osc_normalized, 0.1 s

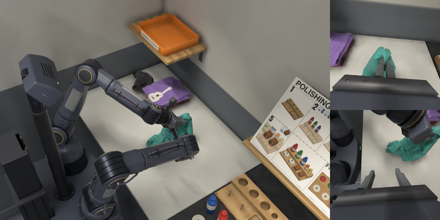R 385 -196 200, 0 57 -82, 100 0 0, 60. L 565 -55 161, 77 0 -64, 0 -100 -1, 6. Base. Camera -161 -943 1404, 40 57 -72, 83 -55 3

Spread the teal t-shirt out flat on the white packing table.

[0.001, -0.002, -0.001, 0.000, 0.000, 0.000, -0.08, 0.095, -0.006, -0.082, -0.001, -0.013, -0.007, 0.87, 0.000, 0.000, 0.000]
